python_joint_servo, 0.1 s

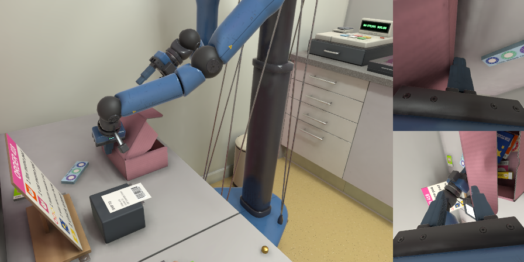R joints -46 -4 126 -34 -81 -52, 465 2 270, 79 1 -62, -62 -1 -79, 46. L joints -11 37 39 31 -72 -88, 623 3 70, 1 -50 -87, 100 1 1, 0. Torso joints 775. Base. Camera 814 923 608, -46 -76 -46, -86 51 0
right.servo_j([-0.801, -0.074, 2.191, -0.601, -1.417, -0.911])
right.gripper.move(0.046)
left.servo_j([-0.185, 0.653, 0.682, 0.539, -1.265, -1.529])
left.gripper.move(0.000)
torso.move(0.775)
base.move(0.000, 0.000, 0.000)

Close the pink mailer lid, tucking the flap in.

right.servo_j([-0.800, -0.075, 2.188, -0.601, -1.413, -0.908])
left.servo_j([-0.185, 0.652, 0.683, 0.539, -1.264, -1.529])
